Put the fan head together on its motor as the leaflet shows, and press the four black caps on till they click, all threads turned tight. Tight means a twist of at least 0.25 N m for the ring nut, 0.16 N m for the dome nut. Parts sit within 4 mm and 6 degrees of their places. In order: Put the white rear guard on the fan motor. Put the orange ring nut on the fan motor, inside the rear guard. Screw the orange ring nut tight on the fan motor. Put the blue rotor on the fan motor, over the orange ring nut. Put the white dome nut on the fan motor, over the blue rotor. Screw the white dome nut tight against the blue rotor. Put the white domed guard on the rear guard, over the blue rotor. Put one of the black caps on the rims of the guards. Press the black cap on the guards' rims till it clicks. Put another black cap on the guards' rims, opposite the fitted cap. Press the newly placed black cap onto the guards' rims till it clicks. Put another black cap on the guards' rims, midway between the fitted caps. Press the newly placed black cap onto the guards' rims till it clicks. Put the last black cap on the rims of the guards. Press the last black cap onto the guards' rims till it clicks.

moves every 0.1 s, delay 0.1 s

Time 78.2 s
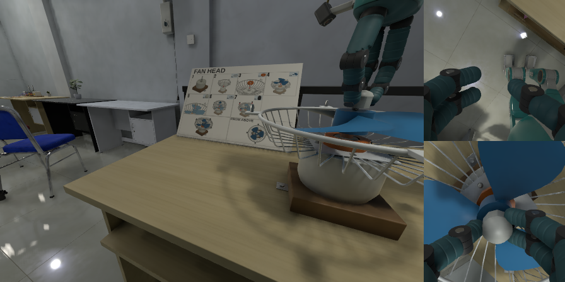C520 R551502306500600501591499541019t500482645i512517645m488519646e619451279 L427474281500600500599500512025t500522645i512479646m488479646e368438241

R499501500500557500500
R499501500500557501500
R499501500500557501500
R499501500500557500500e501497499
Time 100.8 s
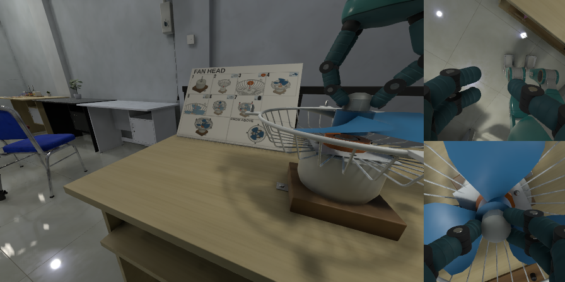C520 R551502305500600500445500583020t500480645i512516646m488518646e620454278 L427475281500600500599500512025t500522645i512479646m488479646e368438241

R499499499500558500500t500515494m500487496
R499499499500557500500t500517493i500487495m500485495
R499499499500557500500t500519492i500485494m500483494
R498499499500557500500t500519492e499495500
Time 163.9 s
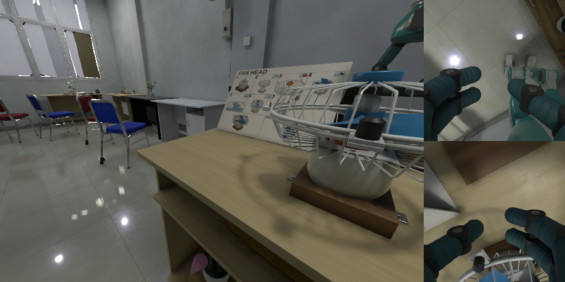C520 R605500337500600499528500404021t500481645i512518646m488518646e624441266 L427475280500600500599500512025t500522645i512479646m488479646e368439241

R544520501500553499500
R543521502501552499500
R543522501501553499500
R542522501500553500500
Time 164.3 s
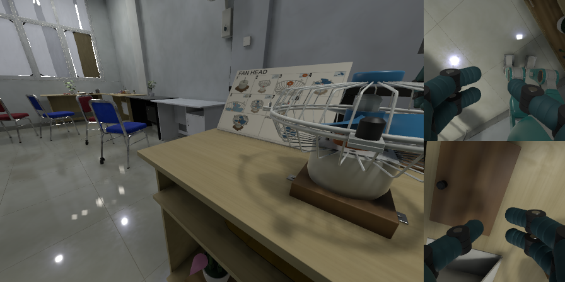C520 R624509337500600500451500413021t500481645i512519646m488518646e626444263 L427475280500600500599500512025t500522645i512479646m488479646e368439241

R541524502500553500500e497503508
R540525502500552499500
R538526502501552499500
R535529500500550499500
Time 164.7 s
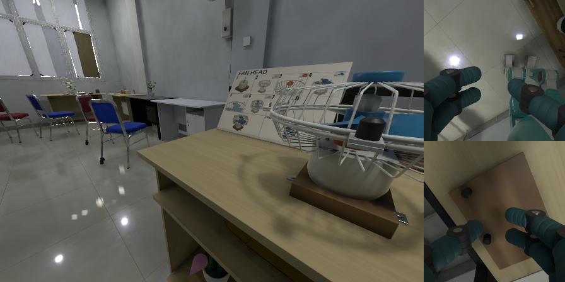C520 R641520338499600500404499473021t500481645i512519646m488518646e626446266 L427475280500600500599500512025t500522645i512479646m488479646e368438241

R529530501500545499500
R517526501500529499500
R506520500501513499500
R501510500501504500500
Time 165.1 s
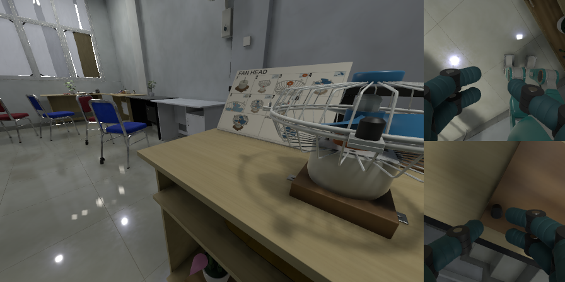C520 R651531338500600499404500527021t500481645i512519646m488518646e624452272 L427475280500600500599500512025t500522645i512479646m488479646e368439241

R500503500500501500500
hold
hold
R499505500500496500500
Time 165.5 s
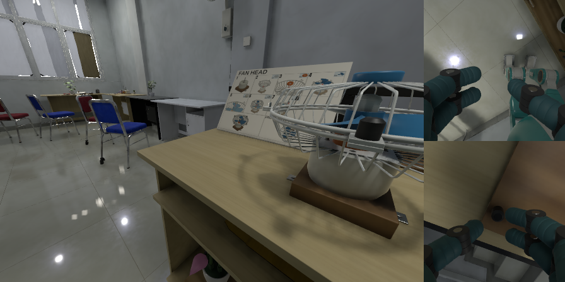C520 R652533338500600500404500530021t500481645i512519646m488518646e624453273 L427475280500600500599500512025t500522645i512479646m488479646e368439241

R499510501500493500500
R499515502500493500500
R500517502500494500500
R500515501500496500500
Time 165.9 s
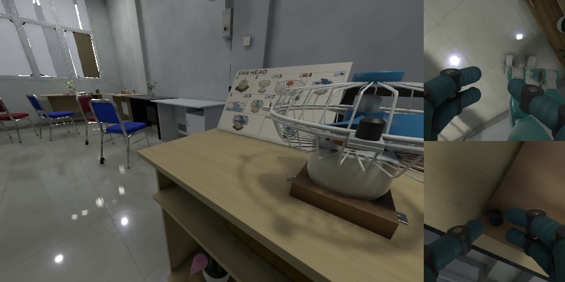C520 R651538339500600500402500521021t500481645i512519646m488518646e623454274 L427475280500600500599500512025t500522645i512479646m488479646e368439241

R500510501
R500505500
hold
hold
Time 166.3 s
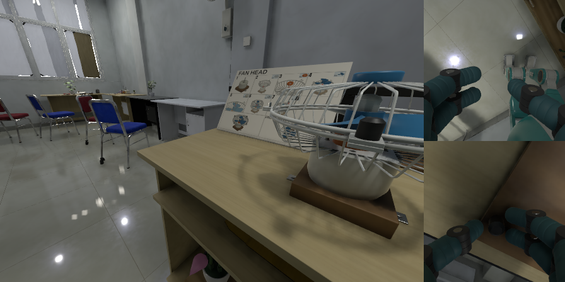C520 R651542339500600500402500519021t500481645i512519646m488518646e622457276 L427475280500600500599500512025t500522645i512479646m488479646e368439241

Rt500503500i500496500m500497500
Rm500496500
Rt500503500i500496500
Rt500503500i500495500m500496500
Rt500503500m500496500
Rt500503500i500495500m500496500
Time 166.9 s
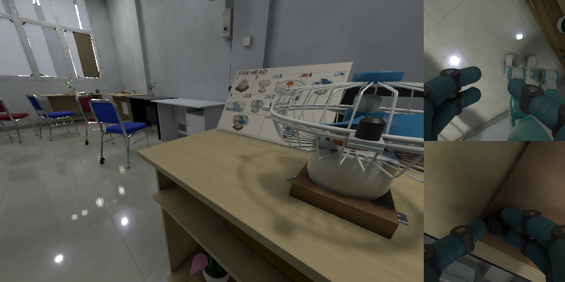C520 R651541339500600500402500519013t500484645i512514646m488514646e623457275 L427475280500600500599500512025t500522645i512479646m488479646e368439241

Rt500503500i500495500m500496500
Rt500499500i500495500m500496500
Rt500501500i500499500m500499500
Rt500505498i500497498m500497498
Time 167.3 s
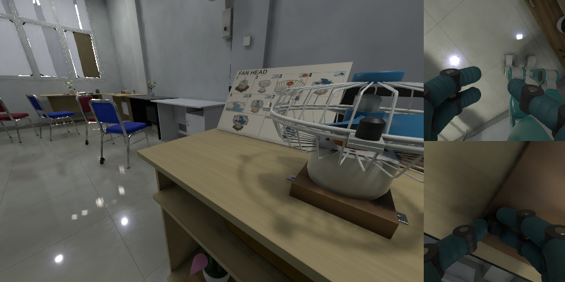C520 R651541339500600500402500519008t500485645i512510647m488511647e623457275 L427475280500600500599500512025t500522645i512479646m488479646e368439241

Rt500510496i500495497m500495497
Rt500511495i500493496m500494497
Rt500510496i500493497m500494498
hold
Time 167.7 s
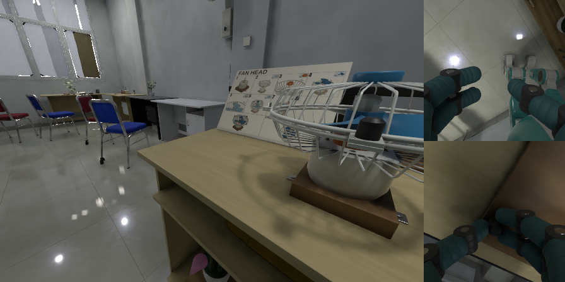C520 R651541339500600500402500519006t500487644i512509646m488510646e623457275 L427475280500600500599500512025t500522645i512479646m488479646e368439241

hold
Rt500504499i500496499m500496499
Rt500499500i500499500m500499500
Rt500498500i500501500m500501500
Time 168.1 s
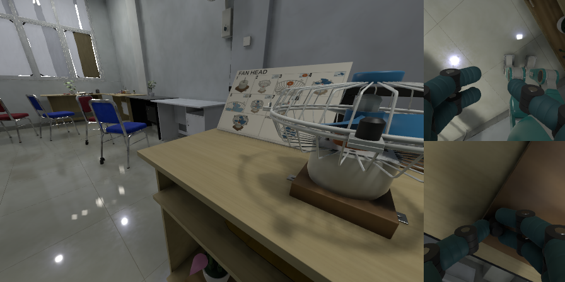C520 R651541339500600500402500519005t500488644i512509646m488511646e623457275 L427475280500600500599500512025t500522645i512479646m488479646e368439241

Rt500497499i500503499m500503499
Rt500497499i500504499m500504499
Rt500495500i500508500m500506500
Rt500496501m500506501
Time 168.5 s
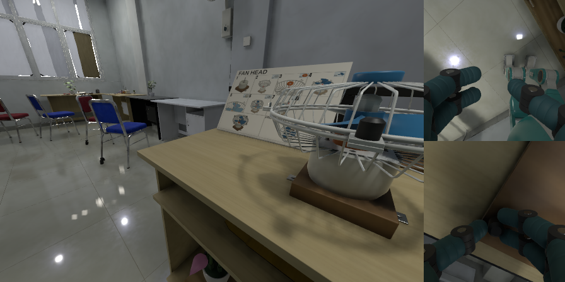C520 R651541339500600500402500519011t500484644i512512646m488513646e623457275 L427475280500600500599500512025t500522645i512479646m488479646e368439241

hold
R500498500t500499501
R500495500
R500489500
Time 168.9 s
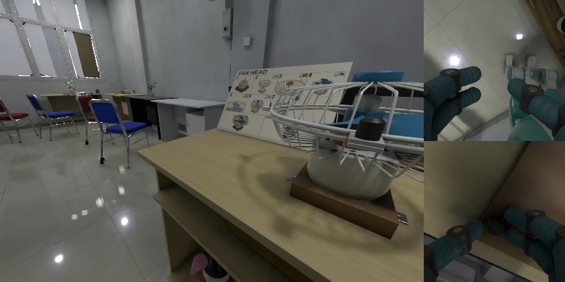C520 R651541339500600500402500519021t500480645i512518646m488518646e623457275 L427475280500600500599500512025t500522645i512479646m488479646e368439241

R500484500
R500483500
R500487500
R500492500
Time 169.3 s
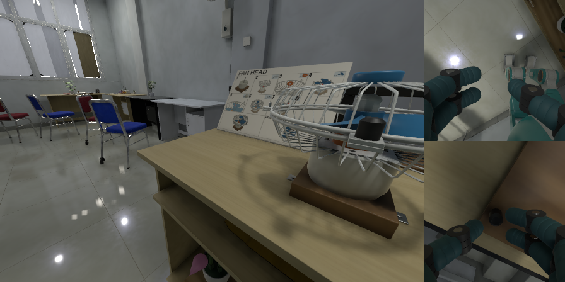C520 R651535339500600500402500519021t500480645i512519646m488519646e623454274 L427475280500600500599500512025t500522645i512479646m488479646e368439241

R500497500
hold
hold
R500504500
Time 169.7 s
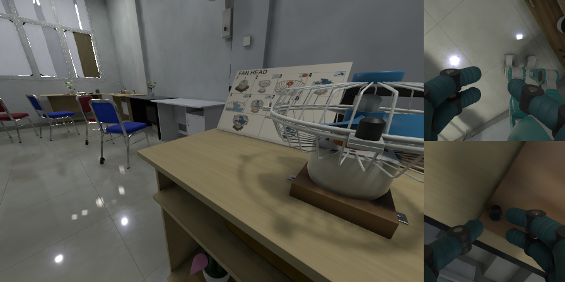C520 R651533339500600500402500519021t500480645i512519646m488519646e623453273 L427475280500600500599500512025t500522645i512479646m488479646e368439241

R501509500
R501514500
R501517500
R500514500
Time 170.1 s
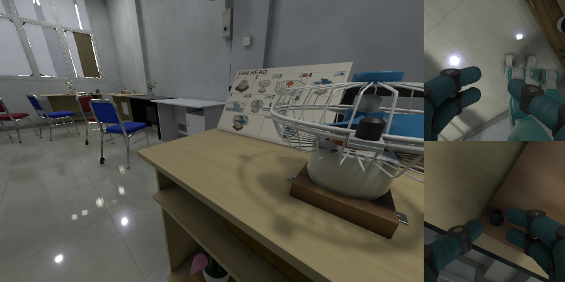C520 R652538339500600500402500519021t500480645i512519646m488519646e623455274 L427475280500600500599500512025t500522645i512479646m488479646e368439241

R500509500
R500504500
hold
hold
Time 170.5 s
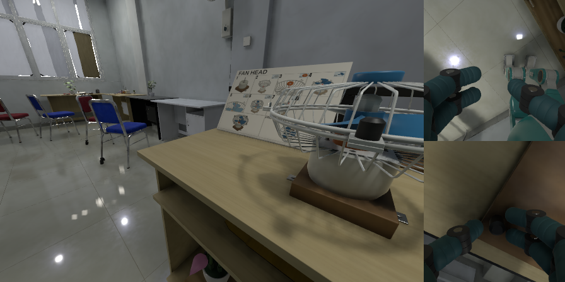C520 R652541339500600500402500519021t500480645i512519646m488519646e623457275 L427475280500600500599500512025t500522645i512479646m488479646e368439241

R500500500t500505500i500496500m500495500
hold
Ri500496500
Rt500505500i500496500m500495500
Ri500496500m500495500
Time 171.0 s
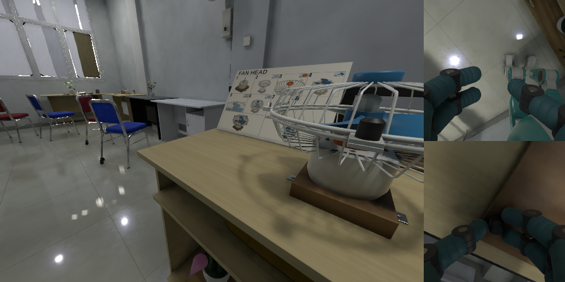C520 R652541339500600500402500519012t500485645i512515646m488514646e623457275 L427475280500600500599500512025t500522645i512479646m488479646e368439241

Rt500504500i500496500m500495500
Rt500499500i500496500m500500499
Ri500498500m500501500
Rt500505498i500498499m500496498
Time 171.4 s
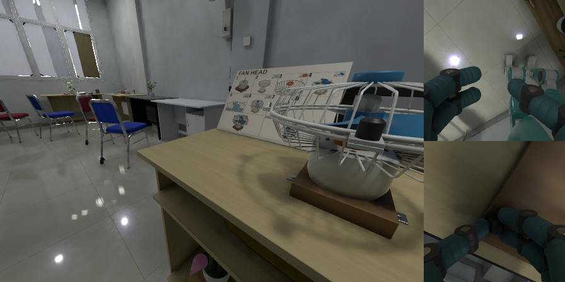C520 R652541339500600500402500519009t500486646i512511647m488512647e623457275 L427475280500600500599500512025t500522645i512479646m488479646e368439241

Rt500510496i500496498m500492498
Rt500508497i500497498m500494498
Rt500507497i500496498m500494498
Rt500507497i500495498
